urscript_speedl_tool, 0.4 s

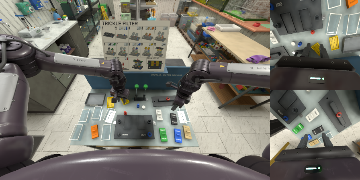R 253 515 274, 0 100 0, 53 0 85, 50. L -93 547 326, 0 100 -1, -97 0 26, 32. Base. Head 0 52. Camera 730, 0 79 61, 100 0 0

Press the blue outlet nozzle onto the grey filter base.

speedl(in_tool([0.033, 0.004, 0.087, 0.01, -0.01, -0.70]), a=5) # right
rq_move(139) # right
speedl(in_tool([-0.115, -0.154, 0.117, -0.01, -0.01, 0.02]), a=5) # left
rq_move(180) # left
set_base([0.000, 0.000, 0.000])
set_head([0.00, 0.00])
